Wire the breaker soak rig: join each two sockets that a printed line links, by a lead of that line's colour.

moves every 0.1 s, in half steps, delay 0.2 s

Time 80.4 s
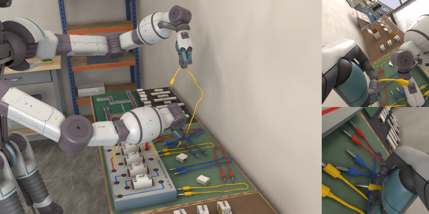C523 R522703627540590513479495598001t524542633i528571636m509554592e417643534 L523612634501600497475503597000t524452634i528436636m509444578e434602717

Ri505479487m500500496
Rm500500496
Rm500500496
hold
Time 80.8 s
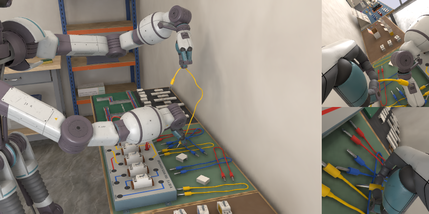C523 R522704627540590513479495598000t524543632i527570635m509554587e417643534 L523612634501600497475503597000t524452634i528436636m509444578e434602717

R500496500m500500496
R500474500e512478483 L498500498
R502448498m500500496e525452463 L495498494
R499420494500500498500e525442447 L493496491
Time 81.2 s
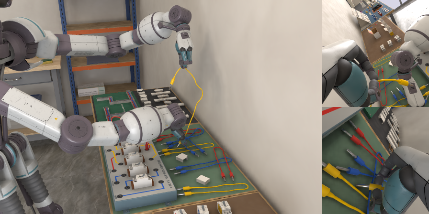C523 R522703627540591513479495598000t524543632i527570635m509554582e418642533 L523612634500600497475503597000t524452634i528436636m509444578e434602717

R491408487501500494500m500501498e514456438 L490496485
R479404474505502487500e496478418 L486490479
R470408461508504483500e482490401 L482482476
R461416448510504479500 L477482468
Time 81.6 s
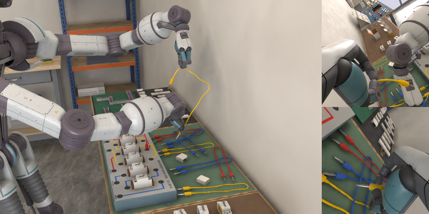C523 R521685625544589514479495598000t524543632i527570635m509555579e421632518 L522611631500600497475503597000t524452634i528436636m509444578e434602717

R454424440510504477500 L474480462500502500500
R449434435511504473500 L472482459e506492495
R445444429513504471500 L467490455
R440458424513504471500 L465500451
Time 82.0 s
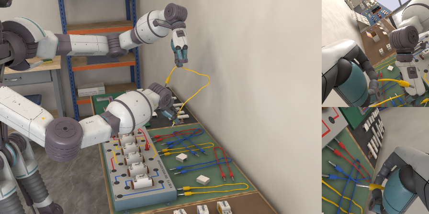C523 R512667614559579517482492598000t524543632i527570635m509555579e412633494 L516607624501600497476503597000t524452634i528436636m509444578e435601716

R438470420511506471500 L465508449
R433490416511506471500 L465518449
R433508416511504473500 L465526453
R440538424510504475500 L470528459
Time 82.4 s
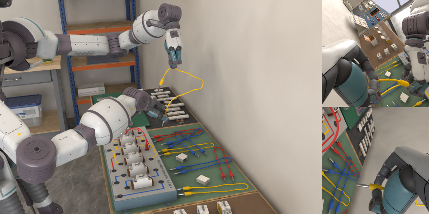C523 R499658598575563521483488598000t524543632i527570635m509555579e393640473 L509607614501600497476503597000t524452634i528436636m509444578e436603715

R451562436508504477500 L475526466
R470588463506504483500 L482528476
R488600485505502487500 L488524483
R498592496 L493520489
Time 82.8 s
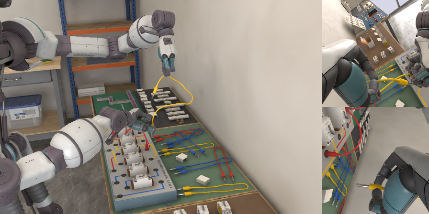C523 R487667583585547522484484597000t524543632i527570635m509555579e372648461 L502613605501600497476503597000t524452634i528436636m509444578e436606714

R500570500 L497514492
R500538500 L498508496
hold
R498502500
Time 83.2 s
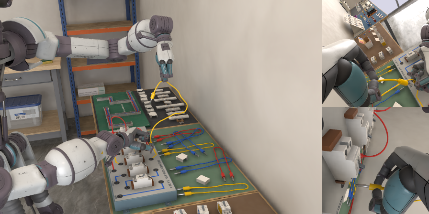C523 R486684583587543522484483597000t524543632i527570635m509555579e370651462 L501617603501600497476503597000t524452634i528436636m509444578e436608713

hold
hold
L502500500
hold
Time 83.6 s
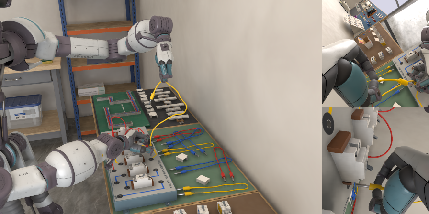C523 R486684583587543522484483597000t524543632i527570635m509555579e370651462 L501617602501600497476504597000t524452634i528436636m509444578e435608713

hold
hold
hold
hold
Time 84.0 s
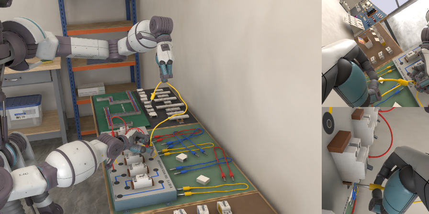C523 R486684583587544522484483597000t524543632i527570635m509555579e370651462 L501617602501600497476504597000t524452634i528436636m509444578e436608713

hold
hold
hold
R500502500500500498500
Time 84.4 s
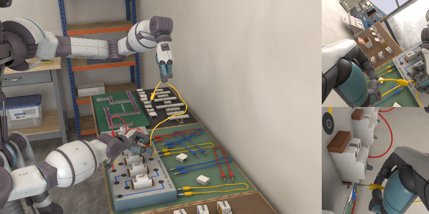C523 R486684583587544522484483597000t524543632i527570635m509555579e370651462 L501617602501600497476504597000t524452634i528436636m509444578e436608713

R498506500
R498510500
R498512498502502498500
R498512498
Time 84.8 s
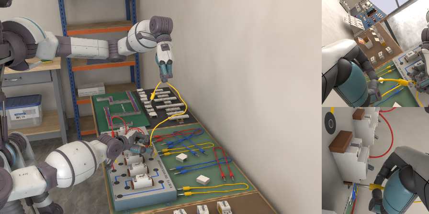C523 R486685583588543522484484597000t524543632i527570635m509555579e370651462 L501617602501600497476504597000t524452634i528436636m509444578e436608713

R498512500
R500510500
R500512500
R500512500
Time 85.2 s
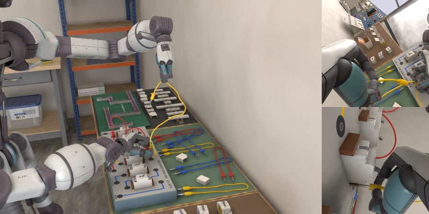C523 R486687583588542522484483597000t524543632i527570635m509555579e368653463 L501617602501600497476504597000t524452634i528436636m509444578e436608713

R500512500
R500508500
hold
hold
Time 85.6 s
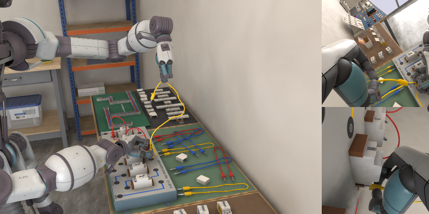C523 R486690582588542522484483597000t523543632i527570635m509555579e369653463 L501617602501600497476504597000t524452634i528436636m509444578e436608713

hold
R500504502499504508500
R500510500498508518500
R500510500497512526500
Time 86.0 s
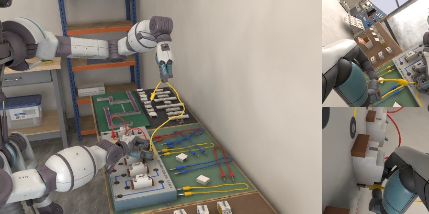C523 R486691583587544521486483597000t523543632i527570635m509555579e368654464 L501617602501600497476504597000t524452634i528436636m509444578e436608713

R502508498495512531500e491538535
R502508498495508531500e510516523
R500510498497504528500
R500514498498502518500
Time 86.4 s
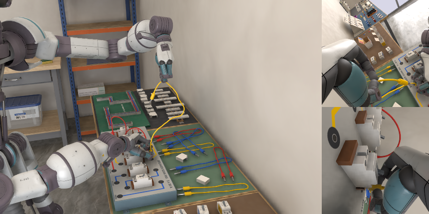C523 R486693583578561514496484599000t522543632i527570635m509555579e367661470 L501617603501600497476504597000t524452634i528436636m509444578e436608713

R498522498
R496532498
R498540500
R502532500
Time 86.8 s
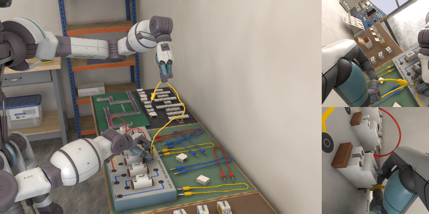C523 R485696582573567513498484599000t521544632i527570635m509555579e369660471 L500617602501600497476503597000t524452634i528436636m509444578e436608713

R502524500
hold
hold
R502514500
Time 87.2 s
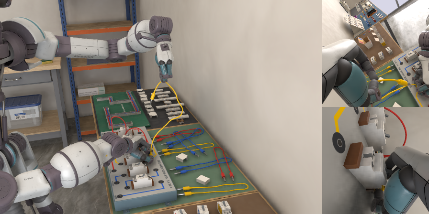C523 R485698582573567513498484599000t520544632i527570634m509555579e369661471 L500617602501600497476504597000t524452634i528436636m509444578e436608713

R502506500
R502504500
hold
hold
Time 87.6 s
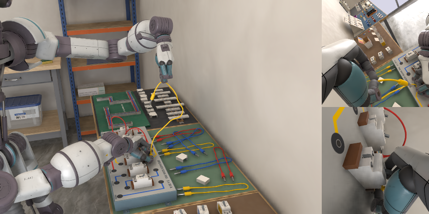C523 R485698582573568513498484599000t520544632i527570634m509555579e369661471 L501617602501600497476503597000t524452634i528436636m509444578e436608713

hold
hold
hold
hold
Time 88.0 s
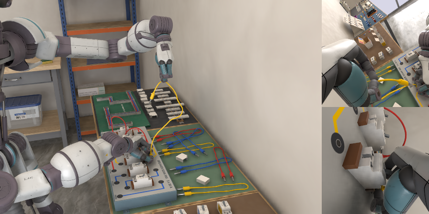C523 R485698582573567512498484599000t520544632i527570634m509555579e369661471 L501617602501600497476504597000t524452634i528436636m509444578e436608713

hold
R500502498m500501500
R500500498t506515492i503486492m500500503
R500498500t504502498i500500498m500498508
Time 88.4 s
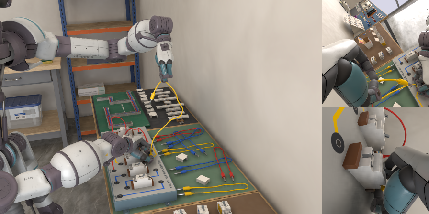C523 R485697582573567512498484599000t521544633i527570635m509555579e369661471 L501617602501600497476504597000t524452634i528436636m509444578e436608713

R498496500t504493501i499510500m500500510
R494482499t503492502i498511501m500502510
R488462499t502492501i498511501m500501511
R478436498t500496500i499504501m500500509
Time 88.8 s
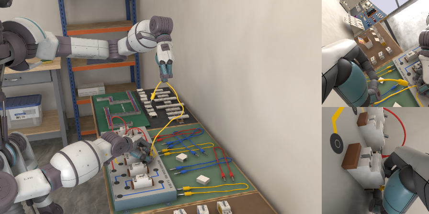C523 R484696582573567512498484599007t524539633i527577635m509555588e369660470 L501617602501600497476504597000t524452634i528436636m509444578e436608713

R466420497500498502500t500499499m500499504
R468406499500494502500m500500499
R478398504498492502500t500501500i500499500m500500497
R491392507498490502500
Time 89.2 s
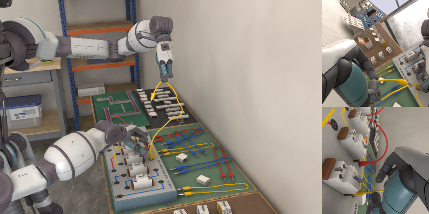C523 R478679582572568514496484599013t524535633i526582636m509554595e368656466 L501617602501600496476504597000t524452634i528436636m509444578e436608713

R499392510498490504500
R503392510496488504500
R503392510496488504500
R505390512498488504500
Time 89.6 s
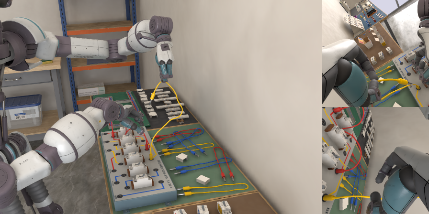C523 R477656584570569518489486598012t524536633i526581635m509555593e378644462 L501617602501600497476504597000t524452634i528436636m509444578e436608713

R510394517498490504500
R525406530498492504500
R540420542498494502500
R544442542
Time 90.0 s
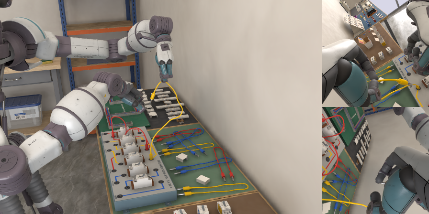C523 R479633588567571522482487598012t524536633i526581635m509555593e391632465 L501617602501600497476503597000t524452634i528436636m509444578e436608713

R536462535500498500500
R518482518
hold
R500500498
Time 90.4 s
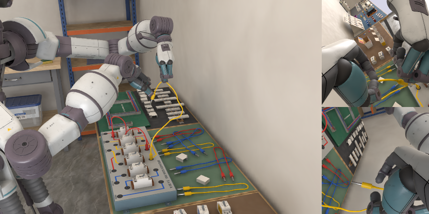C523 R487624596566572523480488597012t524536633i526581635m509555593e401627472 L501617603501600497476504597000t524452634i528436636m509444578e436608713

hold
hold
hold
R500500500
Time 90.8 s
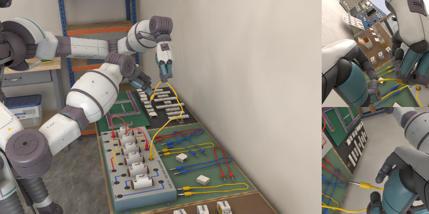C523 R487624595566572523480488597012t524536633i526581635m509555593e401627472 L501617602501600497476504597000t524452634i528436636m509444578e436608713

hold
hold
hold
R497516508
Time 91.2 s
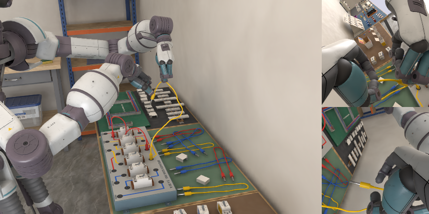C523 R487624595566572523480488597012t524536633i526581635m509555593e401627472 L501617602501600497476504597000t524452634i528436636m509444578e436608713

R494530519502500500500
R500538524
R512536523502502500500
R520524518
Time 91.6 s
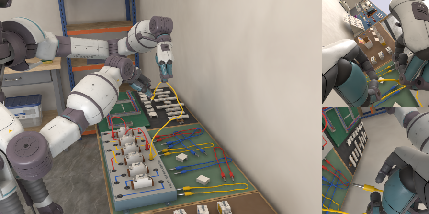C523 R486629598566571523480487597012t524536633i526581635m509555593e401630474 L501617602501600497476503597000t524452634i528436636m509444578e436608713

R523514510
R515504505
hold
R500500498
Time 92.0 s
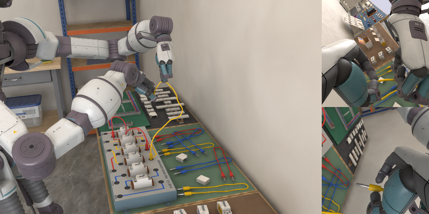C523 R491633601566571523481486597012t524536633i526581635m509555593e402632477 L501617602501600497476504597000t524452634i528436636m509444578e436608713

hold
hold
hold
hold
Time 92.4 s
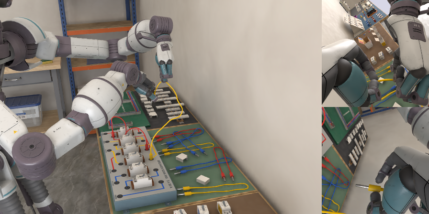C523 R490632601566571523481486597012t524536633i526581635m509555593e402632477 L501617602501600497476504597000t524452634i528436636m509444578e436608713

hold
hold
Ri500498500
R502502498t500504500i501495500
Ri501495500
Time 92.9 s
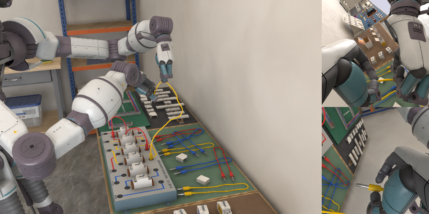C523 R491632601566571523481486597011t524536633i526581635m509555593e402632477 L501617602501600497476504597000t524452634i528436636m509444578e436608713

Ri501495500
Ri501495500
Rt499502500i500495500
Rt499503500i500495500
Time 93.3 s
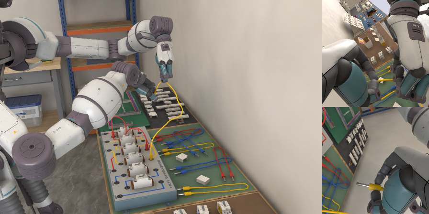C523 R491633601566571523481486597004t525540633i527574636m509554593e402632477 L501617602501600497476504597000t524452634i528436636m509444578e436608713

Rt499500500i500498500
Rt501508497i502492496m500500498
Rt502517492i503484491m500499496
Rt504523488i505479486
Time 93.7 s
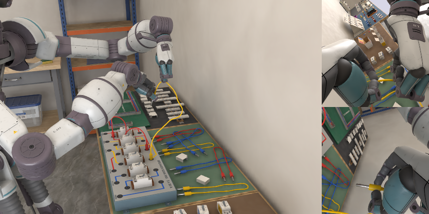C523 R491633601566571523481486597002t524541633i527571636m509555593e402632477 L501617602501600497476504597000t524452634i528436636m509444578e436608713

Rm500500496
Rt504522489i505479487m500500496
Rm500500496
Rm500500496
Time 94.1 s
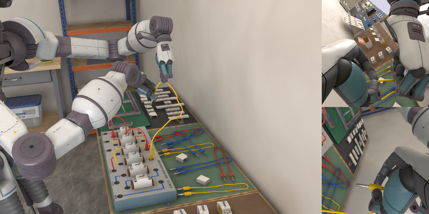C523 R491633601566571523481486597000t524543632i527570635m509554588e402632477 L501617602501600497476504597000t524452634i528436636m509444578e436608713

Rm500500496
hold
R494500501m500500496 L494500503t502484489i503513489m500501503
R488500503 L488500503t500499496i500498497m500502509
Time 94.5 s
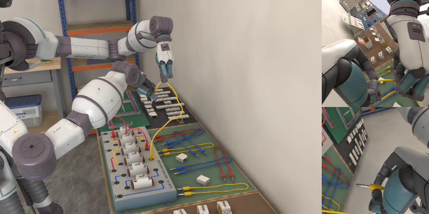C523 R491633601566571523481486597000t523543632i527570635m509554583e402632477 L501617602501600497476504597000t524452634i528436636m509444578e436608713

R480500506 L480500506t500509499i499487499m500501509e489492515
R475498509m500501498 L473500509t500512500i498486500m500500508
R467498509 L465498512i498487502m500500503
R459496512500500498500 L465500512t500505501i499495501m500500505
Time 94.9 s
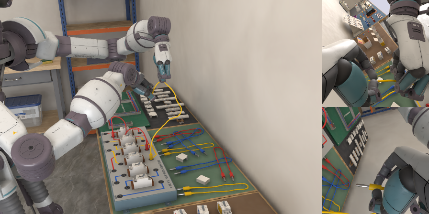C523 R487633602566571523481486597000t523543632i527570635m509554580e401632476 L497617604501600497476504597002t524458632i527426634m509446588e433607716

R457474512502500496500 L499492514
R453452515503500492500 L540488516i500501500
R434462523503500490500 L573492525
R413484531505500487500 L586502538
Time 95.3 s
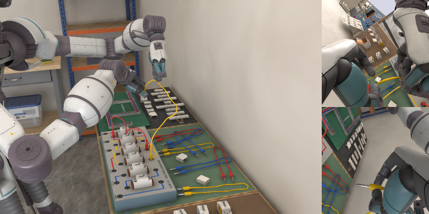C523 R477627605569568524480486597000t523543632i527570635m509555579e400633475 L497615607501600496476504597009t524463633i526420635m509446592e432606718

R401498536507500485500 L570528555500498500500
R397504536506500481500e465564514 L545554568
R399522536506500481500 L525572574500496498500
R409544533506500481500 L515576575502494498500e460514542
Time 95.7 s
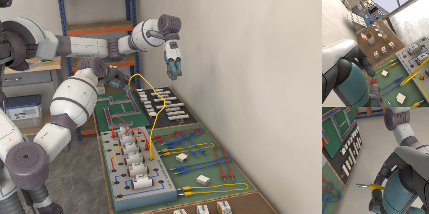C523 R457625612576560526479485596000t523543632i527570635m509555579e394642476 L512622617500600496475504597009t524463633i526421635m509446593e432608718

R434570523506500481500 L515578571502494498500e458510540
R459594512506500483500 L517578569500494500500e459512536
R482608504505500485500 L517580569500494500500
R494612501505500487500 L515582571500494500500
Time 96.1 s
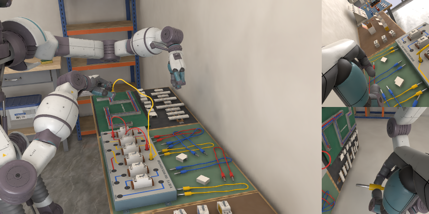C523 R442639618583548529477483596000t523543632i527570635m509555579e377660478 L515638634501600496471504596009t524463633i526421635m509446593e423611726

R500612500503500490500 L515580573500492500500
R498612502501500494500 L515580571502492500500
R500610500 L512586563502494498500
R500606500 L511592551500494498500
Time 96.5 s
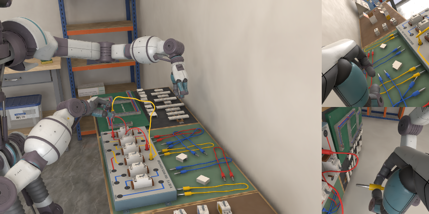C523 R442663618586541530476482595000t523543632i527570635m509555579e360670477 L519656649501600496466504594009t524463633i526421635m509446593e416615732

R500590498 L508600535500494500500
R500568500 L506602520e490526497
R500538500 L503606508502498500500
L500604502
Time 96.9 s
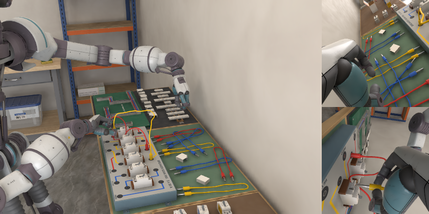C523 R442682618587540530476482595000t523543632i527570635m509555579e351674478 L521677657501600496463504593009t524463633i526421635m509446593e413620732

L498590500
L500568500
L500536500
hold
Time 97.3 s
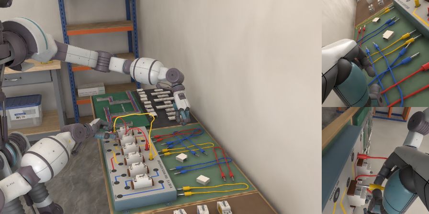C523 R442684618587540530476482595000t523543632i527570635m509555579e351675478 L521697658501600497462503593009t524463633i526421635m509446593e412628729

hold
hold
L500502500
hold
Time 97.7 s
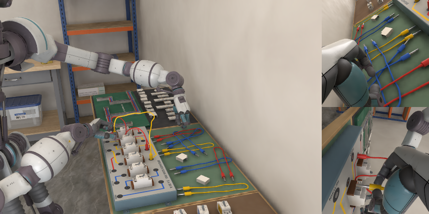C523 R442684618587540530476482595000t523543632i527570635m509555579e351675478 L521698658501600497462503593009t524463633i526421635m509446593e412628729

hold
hold
R498502500
R498508500
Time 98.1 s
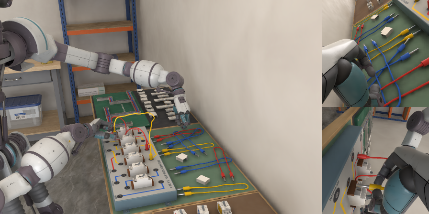C523 R442684618587541530476482595000t523543632i527570635m509555579e351675478 L521698658501600497462503593009t524463633i526421635m509446593e412628729

R496512500
R496512500
R498510500
R500510500
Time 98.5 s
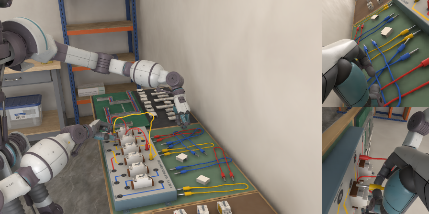C523 R441686618586541530476482595000t523543632i527570635m509555579e349675478 L521698658501600497462503593009t524463633i526421635m509446593e412628729

R500510500
R500510500
R500512500
R500512500
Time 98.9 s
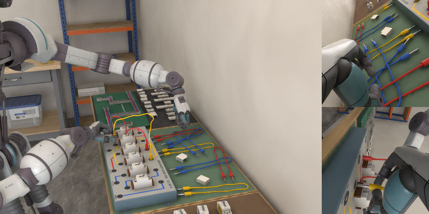C523 R441688618587540530476482595000t523543632i527570635m509555579e349676478 L521698658501600497462503593009t524463633i526421635m509446593e412628729

R500512500
R500508500
hold
hold
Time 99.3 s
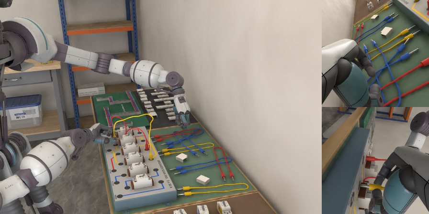C523 R441690618587540530476482595000t523543633i527570635m509555579e348676479 L521698658501600497462503593009t524463633i526421635m509446593e412628729

R500508500497498506500
R500516500495498513500
R500524498497500510500
R498530498
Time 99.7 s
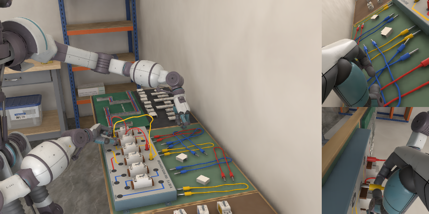C523 R441692618585544530476483595000t523543632i527570635m509555579e351675478 L521698658501600497462503593009t524463633i526421635m509446593e412628729

R498530498
R498534498
R500536498
R500526498
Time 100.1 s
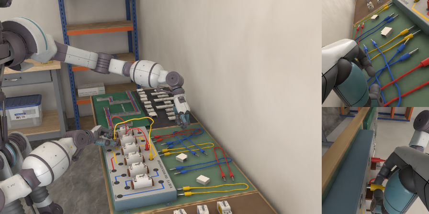C523 R441696618584546529476482596000t521544632i527570635m509555579e350675478 L520698658501600497462503593009t524463633i526421635m509446593e412629728

R498520498
hold
R500510498
R500504498
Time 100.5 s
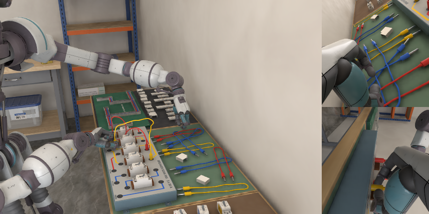C523 R441697618584546530476482595000t520544632i527570635m509555579e350675478 L520698658501600497462503593009t524463633i526421635m509446593e412629728

R500502498
hold
R498504498
hold
